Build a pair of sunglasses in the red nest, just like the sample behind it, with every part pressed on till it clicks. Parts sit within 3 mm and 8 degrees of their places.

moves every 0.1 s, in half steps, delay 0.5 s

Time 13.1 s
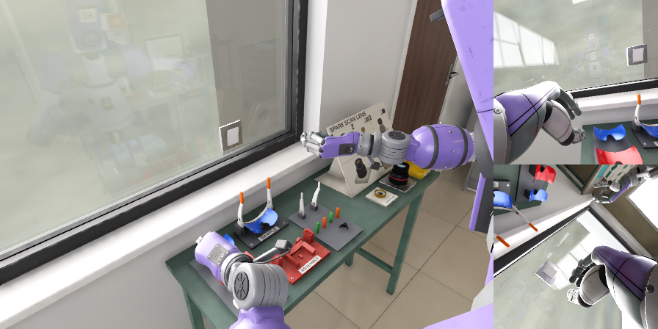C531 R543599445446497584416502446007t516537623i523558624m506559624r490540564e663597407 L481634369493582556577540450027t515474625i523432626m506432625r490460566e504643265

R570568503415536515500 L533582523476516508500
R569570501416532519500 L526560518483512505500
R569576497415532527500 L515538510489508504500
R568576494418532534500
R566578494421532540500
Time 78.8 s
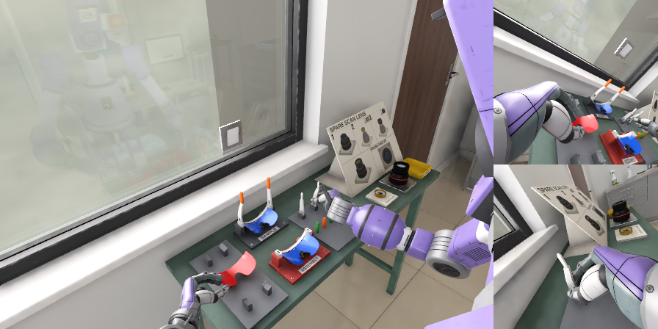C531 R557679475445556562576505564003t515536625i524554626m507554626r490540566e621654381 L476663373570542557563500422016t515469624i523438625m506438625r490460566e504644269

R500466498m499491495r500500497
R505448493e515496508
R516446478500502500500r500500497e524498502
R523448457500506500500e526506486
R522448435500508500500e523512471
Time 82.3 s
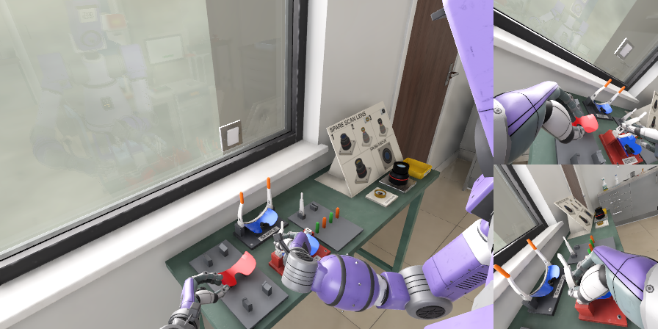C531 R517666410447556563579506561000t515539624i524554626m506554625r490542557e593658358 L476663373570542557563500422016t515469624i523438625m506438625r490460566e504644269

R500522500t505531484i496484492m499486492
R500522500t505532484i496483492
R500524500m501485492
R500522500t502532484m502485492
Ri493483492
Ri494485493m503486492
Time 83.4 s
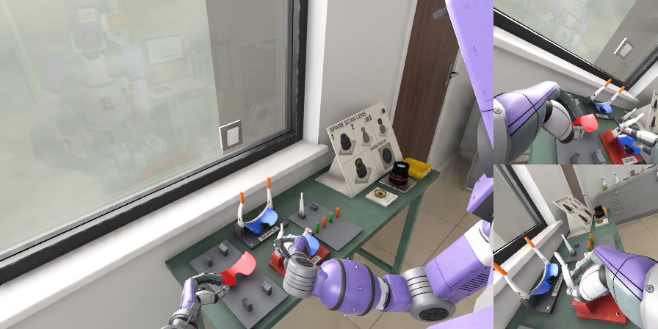C531 R517669409446555564579506561000t519539624i527553625m506554624r490543556e594659357 L476663372570542557563500422016t515469624i523438625m506438625r490460566e504644269

R500496502t498523490i499488495m498489494
Rt498522490i499489495
R500498500t498522491i499489496
Rt498521491i498490496
hold
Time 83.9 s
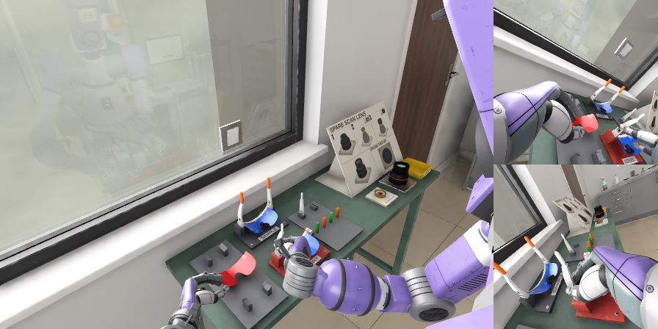C531 R517669409446556564579506561000t520539624i522554625m507554625r490543556e594659357 L476663373570542557563500422016t515469624i523438625m506438625r490460566e504644269

hold
Rt498514495i498494498m499493497
R500502500t499503499i500499499m500498499
Rt500499500i500501500m500501500
Rt500499500i500501500m500501500
Rt500499500i500502500m500502500
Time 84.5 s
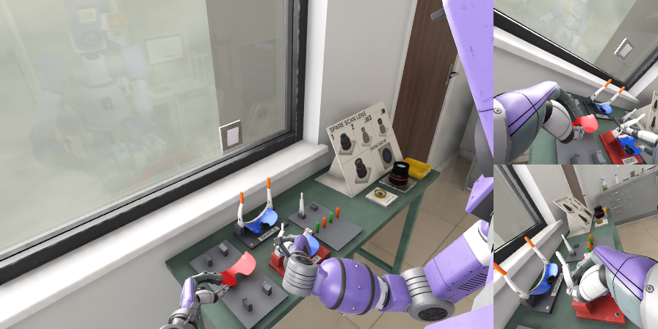C531 R517669409447556563579506561001t519539624i524554626m506555625r490543556e594659357 L476663373570542557563500422016t515469624i523438625m506438625r490460566e504644269

Rt500498500i500503500m500502500
Rt499494500i500507500m500506500r500499502
Rt497495500m500505500r500499505
R502498498t497497500i499504500r500499505
R507494493i499501500r500499505
R519484481t498500500r500499505
R534476475r500499504e525508498
R554482502504500501500r500499503e548510514
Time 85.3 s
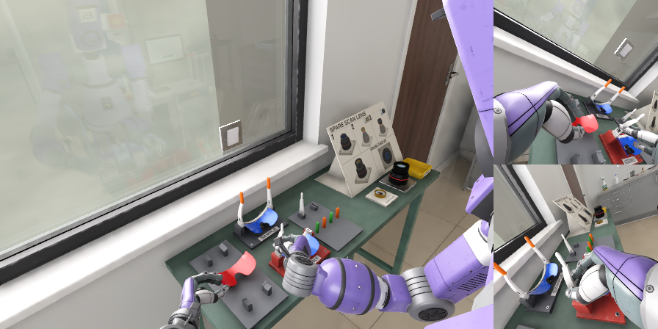C531 R517669409447556563579506561009t519535625i525559626m506558625r490543556e594659357 L476663373570542557563500422016t515469624i523438625m506438625r490460566e504644269

R571496537506500501500r500499502e573510527
R580508561508498501500e586508534
R580514569508498501500e592502534
R584516572510498502500e596494535
R582514569508500503500e592486532
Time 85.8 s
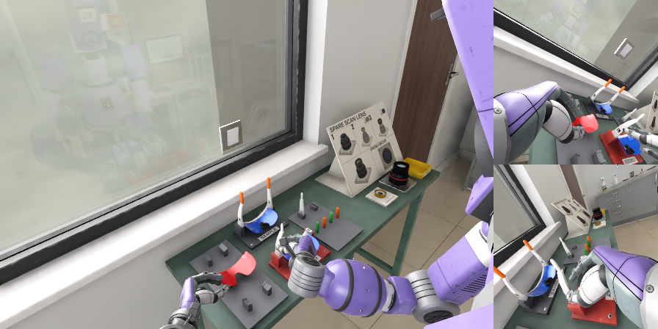C531 R521666406446556563579506561016t515531625i524562626m506562625r490541564e597660356 L476663373570542557563500422016t515469624i523438625m506438625r490460566e504644269

R584520572506500501500e592480532
R582522571506498501500e588476530
R580526571506498501500e583472525
R572532568506500501500e567472523
R541542551
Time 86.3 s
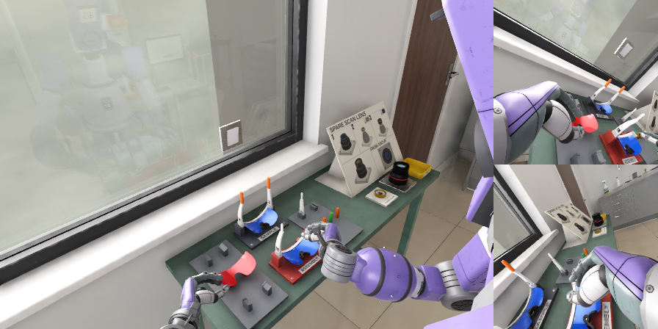C531 R542667421445551566578503563016t515531625i523562626m506562625r490540566e620661364 L476663373570542557563500422016t515469624i523438625m506438625r490460566e504644269

R509546532502500500500e497504493
R498532516
hold
hold
hold
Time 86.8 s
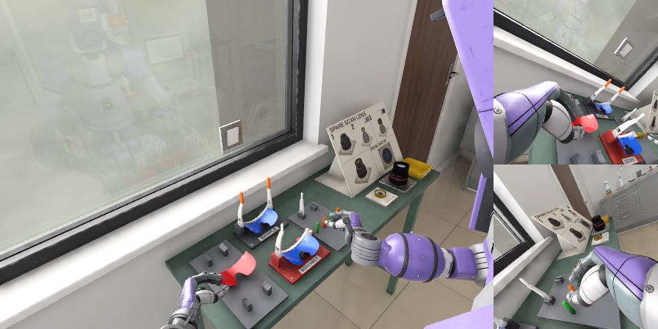C531 R564673440443546568577500564016t515531625i523562626m506562625r490540566e643654372 L476663373570542557563500422016t515469624i523438625m506438625r490460566e504644269

R491506509
R481514517
R481516521
R483514520
R490508513
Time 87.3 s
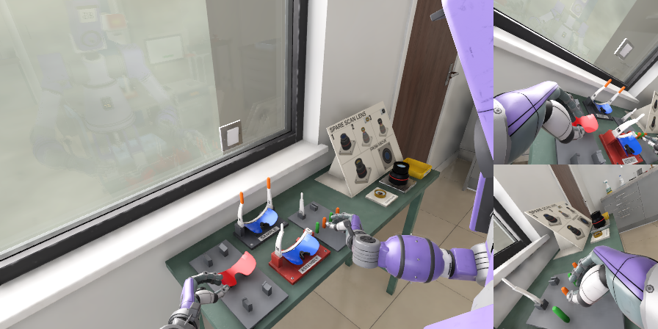C531 R565680444443545569577500564016t515531625i523562626m506562625r490540566e642654371 L476663373570542557563500422016t515469624i523438625m506438625r490460566e504644269

hold
hold
hold
hold
hold
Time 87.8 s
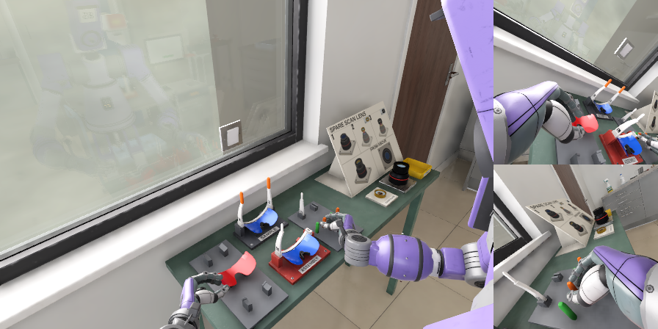C531 R561683448443545569577500564016t515531625i523562626m506562625r490540566e637655372 L476663373570542557563500422016t515469624i523438625m506438625r490460566e504644269

Rt500506500i500494500m500495500
hold
Rt500506500i500494500m500495500
Rt500505500i500493500m500495500
Rt500500499i500498500m500497500
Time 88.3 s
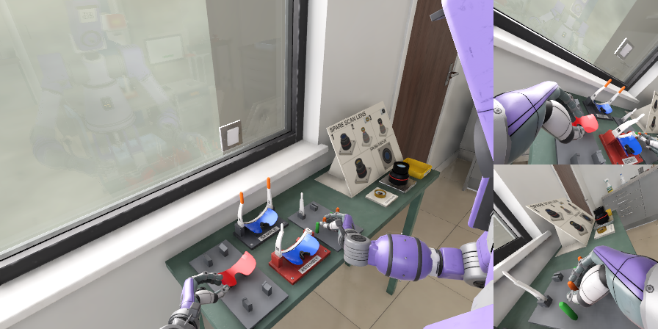C531 R561683449443545569577500564016t515531625i523562626m506562625r490540566e637656372 L476663373570542557563500422016t515469624i523438625m506438625r490460566e504644269

Rt501509497i499495498m500497498r500500499
Rt502518493i498493496m500494496r500500497
Rt503524490i498490495m499491494
R500488500t502522491m499491495r500500497
R500464498i498489496r500500497
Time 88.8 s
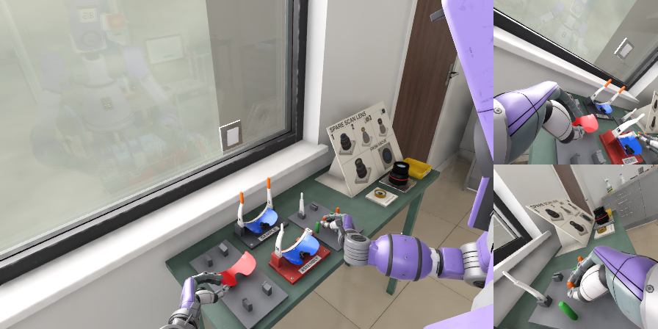C531 R561683449443545569577500564005t515536625i524556627m506557626r490540566e637656372 L476663373570542557563500422016t515469624i523438625m506438625r490460566e504644269

R497446495m499490495e504494511
R492436489r500500497e500494512
R485426481e491498509
R482414475500502498500r500501497e480502509
R478408470502502498500e470502512
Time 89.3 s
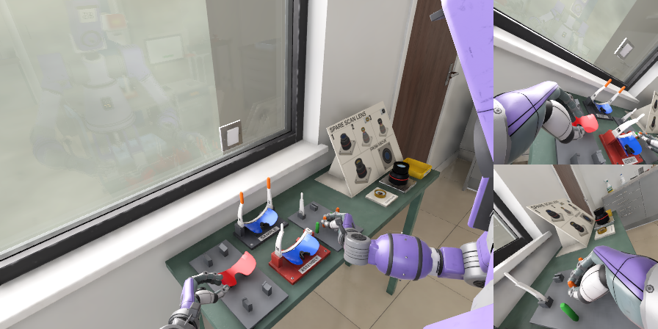C531 R561681449443545569577500564003t515538624i524555625m506556625r490540563e637655372 L476663373570542557563500422016t515469624i523438625m506438625r490460566e504644269

R477404468502500498500e464502513
R473406465502500498500t503520492r500501498e451502513
R466416460e437504513
R451436452e419512487
R434462441502502498500i497489495r500501499e401524446
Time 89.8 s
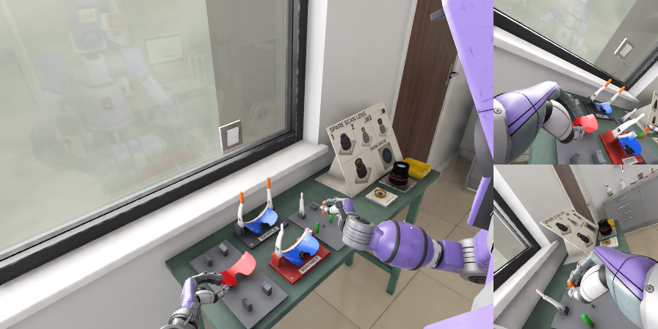C531 R558661444444546569577499563003t515538624i524555626m505556625r490541558e636655375 L476663373570542557563500422016t515469624i523438625m506438625r490460566e504644269

R425484434e404522430
R421498433
R421502433
R423502435
R429504438500498502500e438490470
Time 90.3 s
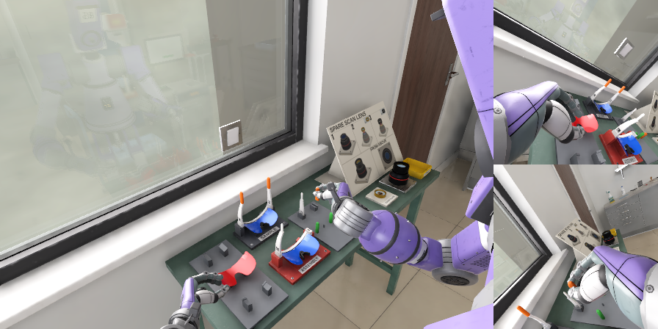C531 R547639433445546570577498563003t515538624i524555626m505556625r490542556e621656376 L476663373570542557563500422016t515469624i523438625m506438625r490460566e504644269

R443506451e455490479
R464506470
hold
R498502498
hold
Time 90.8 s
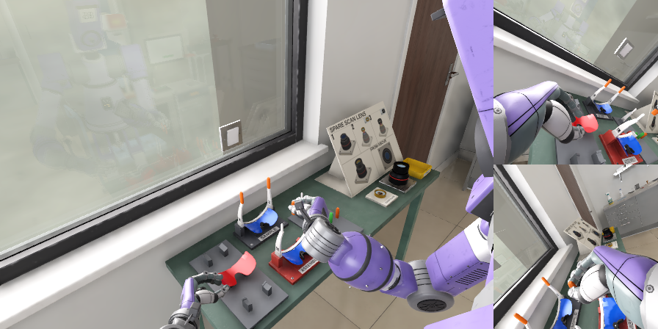C531 R526639415445545570578497563003t515538624i524555625m505556625r490543555e597658362 L476663373570542557563500422016t515469624i523438625m506438625r490460566e504644269

hold
R500502502498502502500e495498505
R498504502495504503500e493496509
R498504502497504504500
hold
hold
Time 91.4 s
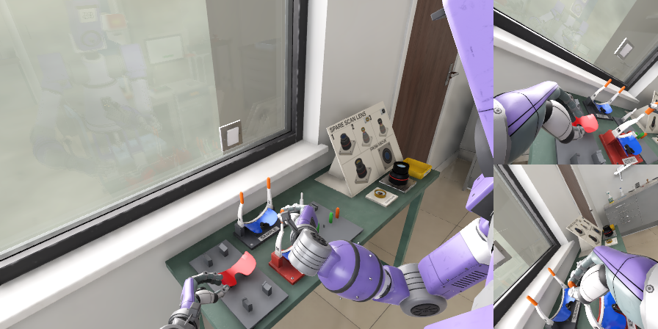C531 R520640409445545570578497563003t515538624i524555625m505556625r490543555e591657359 L476663373570542557563500422016t515469624i523438625m506438625r490460566e504644269

hold
hold
R500502500500502500500
hold
R500504500
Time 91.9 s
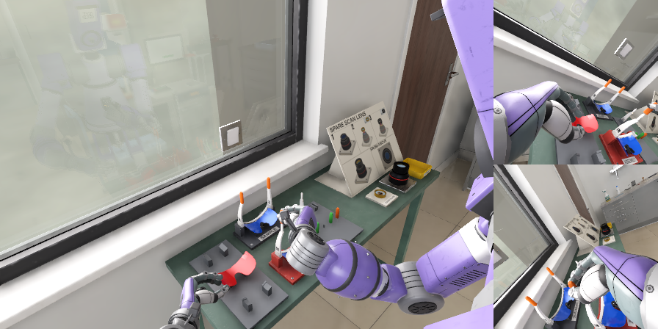C531 R519640410445545571579500561003t515538624i524555625m505556625r490543555e590657360 L476663373570542557563500422016t515469624i523438625m506438625r490460566e504644269

R500506500
R500508500
R500506500
hold
hold
hold
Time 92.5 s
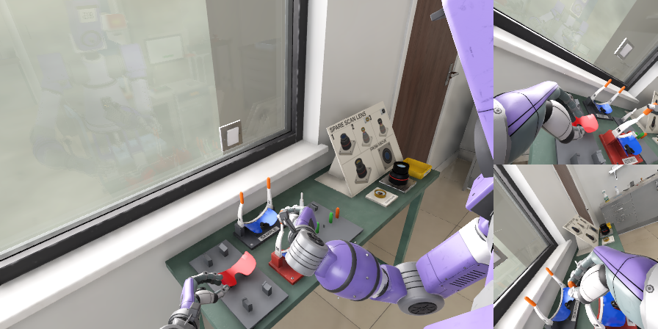C531 R519641410446545571580500560003t515538624i524555625m505556625r490543555e590657359 L476663373570542557563500422016t515469624i523438625m506438625r490460566e504644269

R500508500t504529487i496484493m500486493
R500516500t504531485i496482492m500485492
R500518500
R500518500
R500520500t505532484
R500520500m498486493
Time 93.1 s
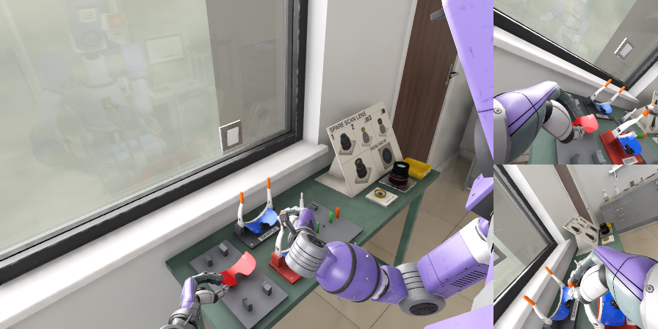C531 R519642410446545571580500561003t515538624i524555625m505556625r490543555e590657359 L476663373570542557563500422016t515469624i523438625m506438625r490460566e504644269

R500520500
R500518500
R502520500
R500524500e507502505
hold
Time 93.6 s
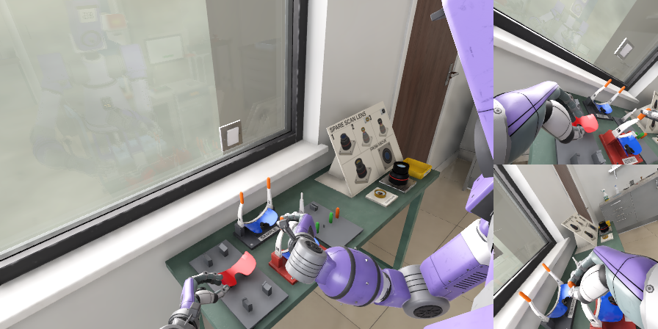C531 R519647410446545571580500561002t515538624i523555625m507556625r490543555e592658358 L476663373570542557563500422016t515469624i523438625m506438625r490460566e504644269

Ri496483492m498485492
hold
R500518502
Rt501530485i497484493m495486493
R500510502t500527487i497485494m495488494
